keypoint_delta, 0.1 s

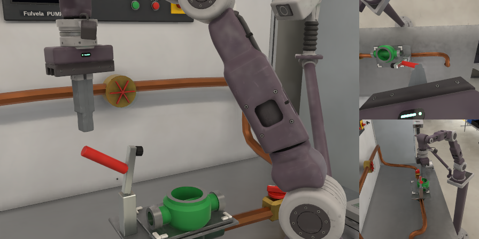R -176 174 654, 2 100 0, -76 1 -65, 0. Camera 1370, 0 25 97, 100 0 0

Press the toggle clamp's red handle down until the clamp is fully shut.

R461528490498500498495500502
